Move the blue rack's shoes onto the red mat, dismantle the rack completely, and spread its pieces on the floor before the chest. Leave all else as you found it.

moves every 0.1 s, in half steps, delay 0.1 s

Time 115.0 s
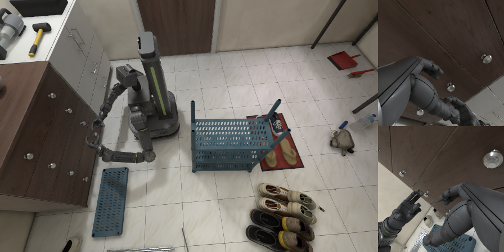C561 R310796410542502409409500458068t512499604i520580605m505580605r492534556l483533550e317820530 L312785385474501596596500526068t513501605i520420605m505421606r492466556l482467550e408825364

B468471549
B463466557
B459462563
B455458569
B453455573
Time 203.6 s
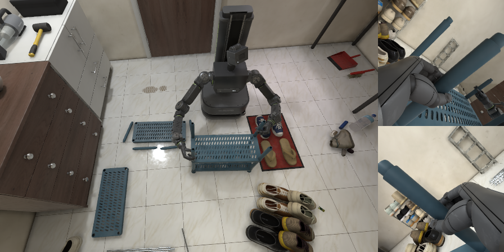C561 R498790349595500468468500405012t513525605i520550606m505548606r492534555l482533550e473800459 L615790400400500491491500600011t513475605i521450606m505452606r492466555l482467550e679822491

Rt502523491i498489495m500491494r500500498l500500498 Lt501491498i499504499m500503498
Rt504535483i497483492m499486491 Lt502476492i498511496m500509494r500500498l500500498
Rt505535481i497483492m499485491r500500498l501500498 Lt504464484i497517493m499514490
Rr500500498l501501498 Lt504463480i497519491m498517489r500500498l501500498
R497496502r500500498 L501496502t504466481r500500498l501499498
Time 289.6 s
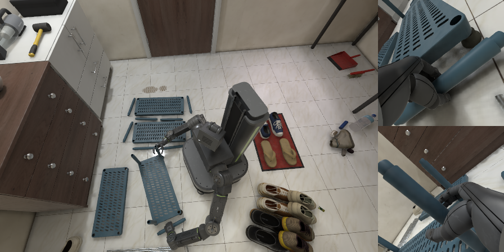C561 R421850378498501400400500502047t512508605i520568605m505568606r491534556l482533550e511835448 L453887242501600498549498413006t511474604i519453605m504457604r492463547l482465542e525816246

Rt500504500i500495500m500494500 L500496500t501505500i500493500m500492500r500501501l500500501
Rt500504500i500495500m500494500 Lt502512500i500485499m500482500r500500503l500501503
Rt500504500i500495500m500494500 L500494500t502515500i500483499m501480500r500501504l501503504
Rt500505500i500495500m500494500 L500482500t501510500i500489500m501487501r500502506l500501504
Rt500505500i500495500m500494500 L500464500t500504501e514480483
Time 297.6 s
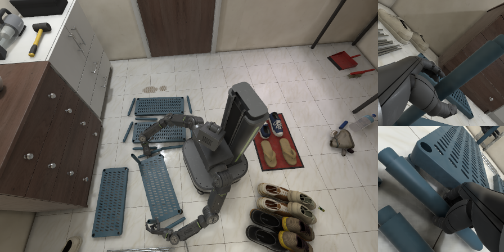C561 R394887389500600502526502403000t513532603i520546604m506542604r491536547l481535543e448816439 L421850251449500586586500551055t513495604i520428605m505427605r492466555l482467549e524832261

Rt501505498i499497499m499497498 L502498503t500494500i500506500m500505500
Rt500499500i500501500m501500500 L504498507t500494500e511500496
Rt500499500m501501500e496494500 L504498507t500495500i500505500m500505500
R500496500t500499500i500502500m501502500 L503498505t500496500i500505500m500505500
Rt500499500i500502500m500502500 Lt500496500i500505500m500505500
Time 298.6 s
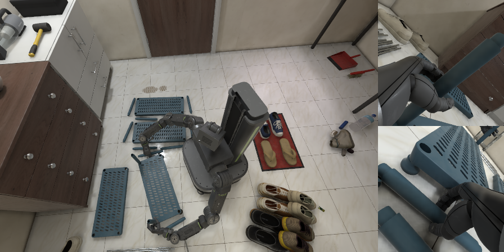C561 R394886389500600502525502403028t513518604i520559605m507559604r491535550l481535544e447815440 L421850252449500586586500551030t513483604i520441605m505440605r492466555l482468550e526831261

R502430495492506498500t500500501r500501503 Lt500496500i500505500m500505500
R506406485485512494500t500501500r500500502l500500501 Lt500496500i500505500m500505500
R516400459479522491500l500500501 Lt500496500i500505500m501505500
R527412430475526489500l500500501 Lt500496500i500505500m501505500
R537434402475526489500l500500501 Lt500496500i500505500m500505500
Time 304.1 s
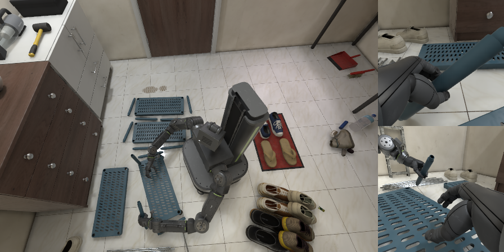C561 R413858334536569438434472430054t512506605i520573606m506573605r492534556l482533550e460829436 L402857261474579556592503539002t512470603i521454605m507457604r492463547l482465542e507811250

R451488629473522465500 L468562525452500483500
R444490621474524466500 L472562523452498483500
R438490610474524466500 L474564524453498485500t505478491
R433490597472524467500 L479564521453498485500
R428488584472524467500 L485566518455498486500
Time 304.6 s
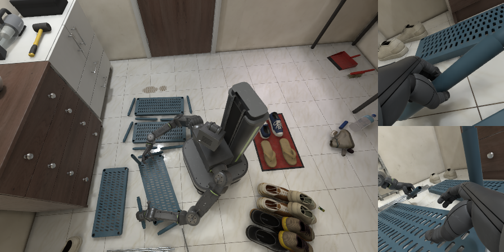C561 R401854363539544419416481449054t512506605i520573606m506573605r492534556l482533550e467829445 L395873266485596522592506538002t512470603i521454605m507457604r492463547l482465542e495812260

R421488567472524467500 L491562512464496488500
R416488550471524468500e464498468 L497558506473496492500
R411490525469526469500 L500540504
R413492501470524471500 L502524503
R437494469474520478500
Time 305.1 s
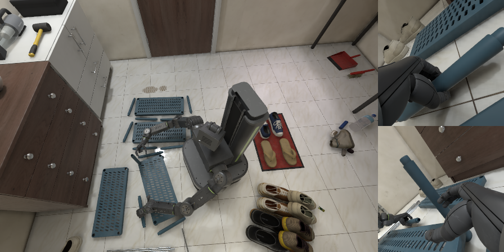C561 R386851376532520407406492466054t512506605i520573606m506573605r492534556l482533550e462829440 L392885267492600499592508538002t513470603i521454605m507458604r492463547l482465542e487815272

R463496443479516487500
R490498425487510493500
R506498421
R511498441 Lt505478491
R507498468
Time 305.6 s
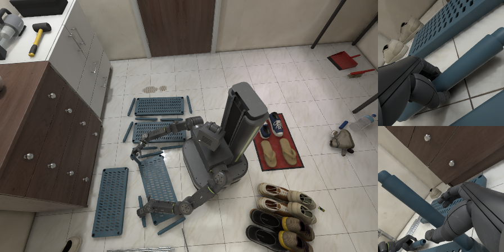C561 R376850367523501403403500477054t512506605i520573606m506573605r492534556l482533550e459832429 L393887268492600497592508538002t513470603i521454605m507458604r492463547l482465542e487816273

hold
hold
hold
hold
R500498496t500504500i500496500m500495500 Lt503489496i498506498m498506497
R500498491 Lt499500500i500501500m500501500
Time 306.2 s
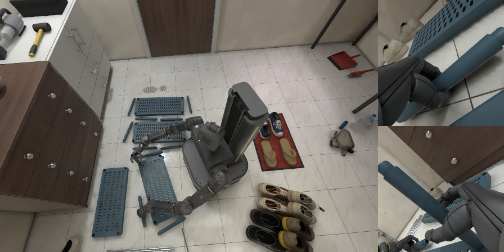C561 R377850361522500402402500478054t512506605i520573606m506573605r492534556l482533550e459833428 L393887268492600497592508538002t514470603i521454605m507458604r492463547l482465542e487816273

Ri500496500m500495500 L500496500t500501500i500499500m500499500
R500498496t500503500i500496500m500495500 Lt500501500i500499500m501498500
Rt500504500i500495500m500495500 Lt501500499i500498499m500498499
Ri500495500m500495500 L502496499t500501500i500497500m500497500
Rt500504500i500495500m500495500 Lt500509501i500490500m500486500r500502502l500502502
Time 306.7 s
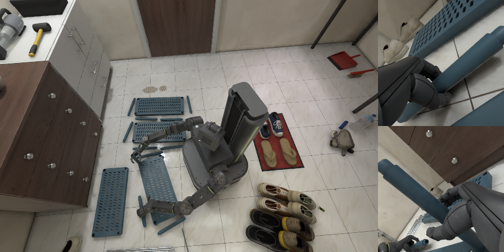C561 R377850360522500402402500478041t512512605i520566606m505564605r492534556l482533550e459833427 L393886268492600497592508538007t514473603i522451605m507455604r492463547l482465542e487816273

Rt500504500i500494500m500495500 L500492500t499515501i499485500m500481500r500501503l500502504
Rt500504500i500494500m500495500 L500478500t499514501i499487500m499484501r500502506l500501503
Rt500505500i500494500m500495500 L500460504500502500500i498492500m498491501r500501503l501501505
Rt500505500i500494500m500495500 L496434521502504499500t500503500r500502503e505478468
Rt500506500i500494500m500495500 L489416543503508498500t500499500r500501503
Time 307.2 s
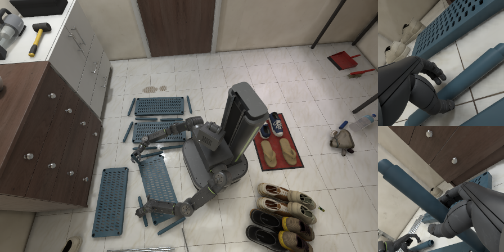C561 R377850360522500402402500478027t513517605i520557606m505557605r492534556l482533550e459833427 L393882268492600497592508537039t512488604i520436605m506436605r492466552l482467547e488815271

Rt500506500i500494500m500495500 L487416576505516497500
Rt500506500i500494500m500495500 L489428603505524497500l500500501
Rt500506500i500494500m500495500 L494446625503530498500r500500501l500500501
Rt500506500i500498500m500495500 L497460634503532501500
Rt500501499i500499499m500495500 L504474638501532502500e481498527
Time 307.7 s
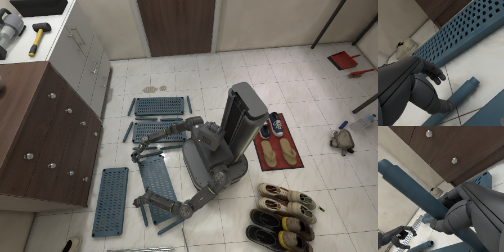C561 R377850360522500402402500478013t513525605i520551606m505550605r492534556l482533550e459833427 L390868284494600500596506526038t513486604i520436605m506435605r492467555l482467549e487811268

Rt500501499m500494500 L509484642501532502500
Rt501516495i498489497m499494497r500500499l500500499 L512492640500532500500
Rt503530488i497483494m499489493r500500497l500500498 L516500643500534500500
Rt505539479i496479491m498485489 L519508641499534503500
Rt505537480r500500498l501500498 L521516635499534503500
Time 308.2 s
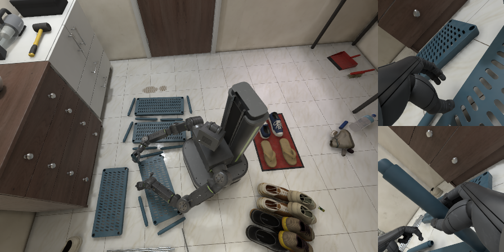C561 R377850360522500402402500478006t513528604i520548605m505545604r492534554l482533549e459833427 L392865317493600501600507500038t513486604i520436605m506435605r492467555l482467550e483812275

Rr500500498l501500498 L518530607499528503500
R500496500t505534481m498487492r500500498 L513538573499522503500e492514539
R500486500r500500498l500500498 L508538539499514503500e498510524
R500474500 L504528516
R500458500r500501498l500500498 L503516505
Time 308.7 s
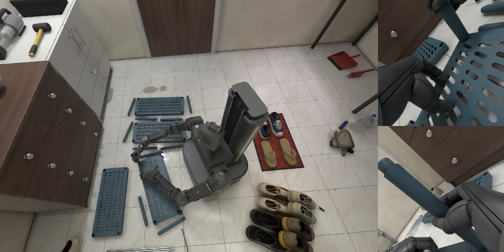C561 R377849360522501402402500478003t512530603i519547605m504544604r492535550l482533546e459833427 L395871335491600502598509483038t512487604i520436605m506435605r492467555l482467550e481815285

R499444498500500500500 L503514501
R499448498508498502500e491478537 L502504499
R496458497515498503500t506533482r500501498l500501499 L501498497t502499501
R495472496514498504500 Lt503499501
Lt503500501
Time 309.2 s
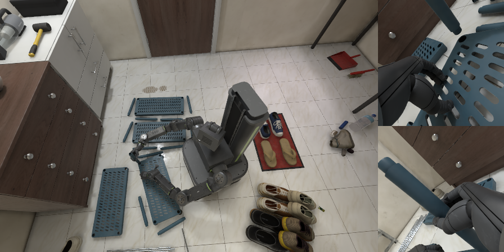C561 R377841359523504403403500477003t512530603i519548605m504544604r492536549l482533544e458830433 L395872335492600501598508482038t511486604i520436605m506435605r492467555l482467550e480815285

R500494500504498503500 L500498500
Rt505533482l500501499
hold
Lt502500500
R497498495508500502500t505531484i497482492m500489493 L500486500t502506500i500494500m500494500
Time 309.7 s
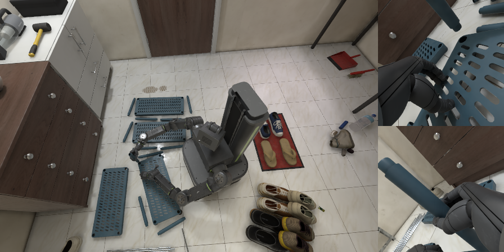C561 R376839359524508403403500476003t511530603i519547605m504544604r492537548l482535543e457828435 L395871335492600502598509482037t513486605i520436605m506435605r492467555l482467550e481815285

R491500484523498508500t504529486i498483493m500490494 L500464500t502511500i500491500m500491500
R486506476536496512500t504527487i497484493 L502444495501502502500t500509500
R482512469543494515500t504526488i497485494m499490495 L506434483505504502500t498505500i500496500
R481518467546494516500m498492495 L511438466508504502500
R482524464546496517500t504525489 L515442448510504501500
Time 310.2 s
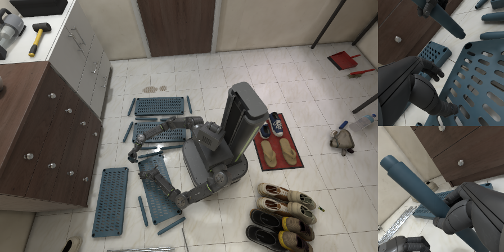C561 R374842355525529408404498473002t511531603i517547605m507544604r492537547l482535543e452824435 L396863334491600503598510481055t514495605i520427605m506427605r492467555l482467550e481813281

R483530461547498519500t504524489 L519452436507504501500t499499500
R485534460547498519500 L522458428e529476429
R487536457547498519500t505524490i499485494m501492495 L524464425503502501500
R489540456546498517500 L526466424
R491544455546498517500 L525470422502500499500
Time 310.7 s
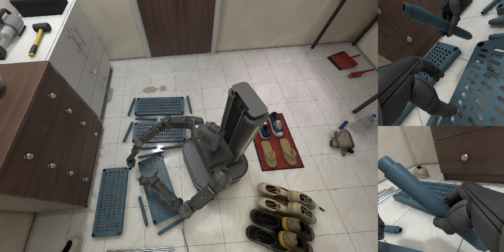C561 R371850347521561424405495470003t510530603i520547605m504544604r492537547l482535543e444817432 L400853320490599507597512480055t512495605i520427605m506427605r492467555l482467550e486809267

R491546455547498519500i497487495 L525472422
R491548455546498520500 L525472422
R492550454546498520500 L527474421499500498500
R493554456546498520500 L527476421497500499500
R496556456547500519500e486500425 L527478421497498499500
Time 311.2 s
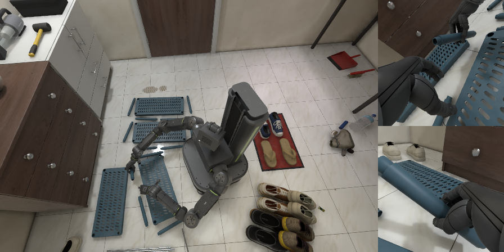C561 R369861339513583446406494467002t511530603i520547605m504544604r492537547l482535543e438813422 L405848305490599508597512480055t512494605i520427605m506427605r492467555l482467550e494805255

R498560460547500519500 L528478423497498499500
R499562462546500520500 L529478422496498497500e541472459
R501566465546500520500 L529480422496498497500e540470461
R501568469546502520500 L529480422495498498500
R503566477541502516500 L527480421495498498500
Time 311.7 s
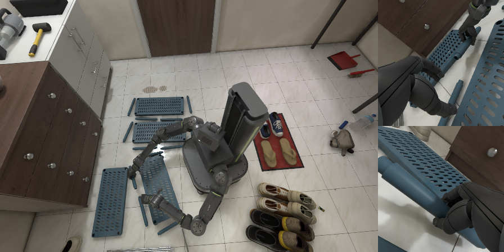C561 R367876331500598480407492463002t511530603i520547605m504544604r492537547l482535543e436814405 L412843286491599505598510481055t512494605i520427605m506427605r492467555l482467550e504800245

R504564486530502513500 L528482420495498498500
R503550494518500508500 L523484434495498498500
R503532498t505523490i497486494 L514490460
hold
hold
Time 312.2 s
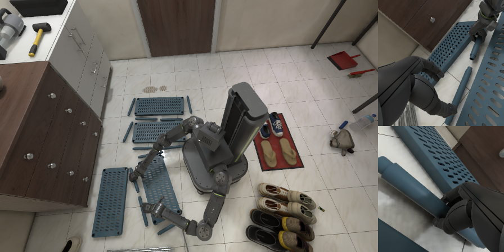C561 R367887329492600497408492462002t511530603i521546605m504544604r492537547l482535543e439816391 L416840273491600502598509482055t512494605i520427605m506427605r492467555l482467550e512795240

hold
hold
Rt504518493i496490496m500494496
Rt501506498i498497499m500498499
Rt500499500i500501500m500501500
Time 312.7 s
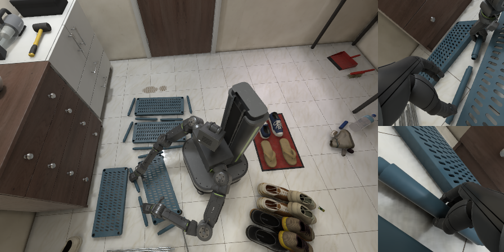C561 R367887329492600497408492462002t511530603i522546605m504544604r492537547l482535543e439817391 L416840273491600501598509482055t512494605i520427605m506427605r492467555l482467550e512795240

Rt500499500i501501500m500501500
Rt500499500i501501500m500502500
Rt500499500i500502500m500502500
Rt501495500i501507500m500508500r500500501l500499501
Rt502487500i500514500m500516500l500500502
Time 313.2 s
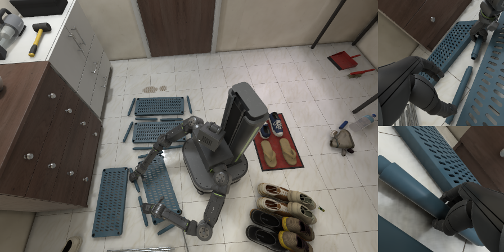C561 R368887329492600497408492462008t510527604i522549605m504547604r492537547l482535543e439817391 L416840273491600501598509482055t512494605i520427605m506427605r492467555l482467550e512795240

Rt502485500i500514500m500517500r500497504l500499503
Rt501489501i499510501m501511501r500498506l501498504
Ri497505501r500499504l501498504
Rt500498501i498502500r500500503l500500503
Rr500500502l500500502
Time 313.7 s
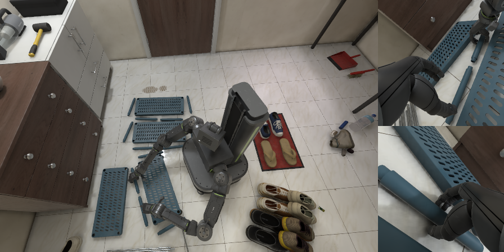C561 R367887329492600497408492462038t512514604i521564606m505564605r492534553l482533548e439816391 L416840273491600501598509482055t512494605i520427605m506427605r492467555l482467550e512795240

Rt501499500
Rr500500502
R501498502t501498500i499500500l500500501
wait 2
R500496500
hold
R500494500t500501500
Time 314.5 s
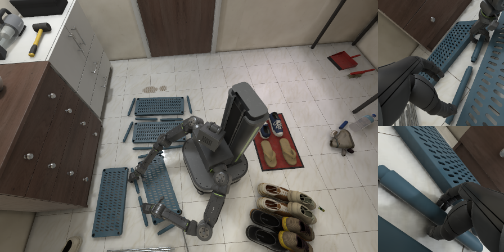C561 R368887329492600497408492462039t513513604i520565605m505564605r492534555l482533550e439817391 L416840273491600501598509482055t512494605i520427605m506427605r492467555l482467550e512795240

R500480500t500502500
R500460500
R501426502499498498500
R504400507501496497500e472468557
R509382525500494496500
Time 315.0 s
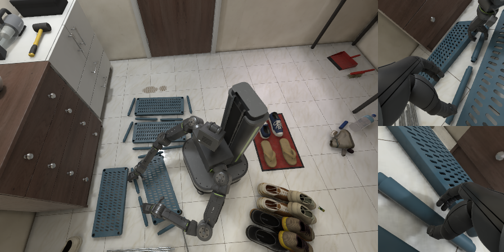C561 R367881329492600497408492462038t513514604i520565605m505564605r492534555l482533550e438815395 L416840273491600501598509482055t512494605i520427605m506427605r492467555l482467550e512795240

R516376544500492496500
R524376560
R531378567500498500500
R535378570500504500500
R534386566501508502500e496456583
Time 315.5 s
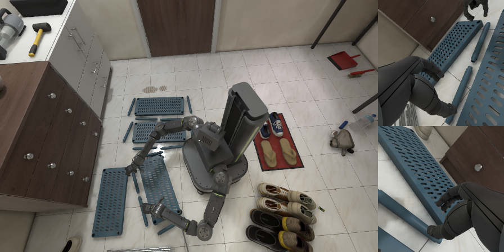C561 R371856338494600497409493459038t513514604i520565605m505564605r492534555l482533550e433808414 L416840273491600501598509482055t512494605i520427605m506427605r492467555l482467550e512795240

R524418546
R514456524
hold
hold
hold
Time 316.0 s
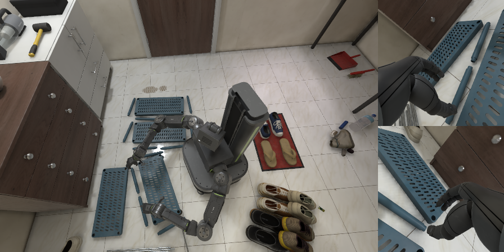C561 R375840347492600497408492462038t513514604i520565605m505564605r492534555l482533550e432802426 L416840273491600501598509482055t512494605i520427605m506427605r492467555l482467550e512795240

hold
hold
hold
hold
hold
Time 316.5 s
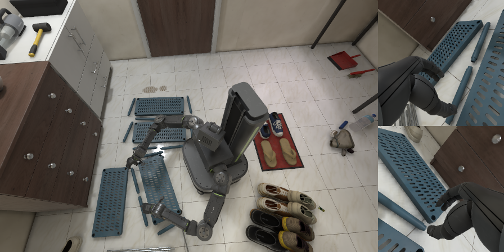C561 R376840347493600497408492462038t513514604i520565605m505564605r492534555l482533550e432802426 L416840273491600501598509482055t512494605i520427605m506427605r492467555l482467550e512795240

hold
hold
hold
hold
hold
